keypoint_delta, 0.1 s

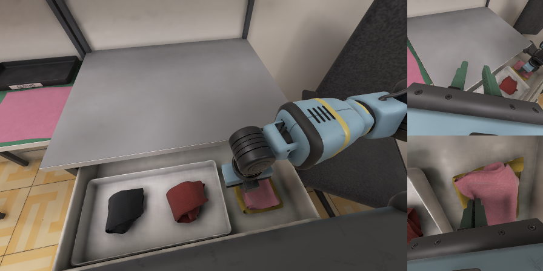R 116 483 165, 12 99 3, 97 -13 19, 3. L -333 179 178, 49 51 71, 82 -1 -57, 30. Base. Head -10 55. Camera 510, 0 82 57, 100 0 0

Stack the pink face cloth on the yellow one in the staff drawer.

R497496499505499502496500500 L500500500 B500500500
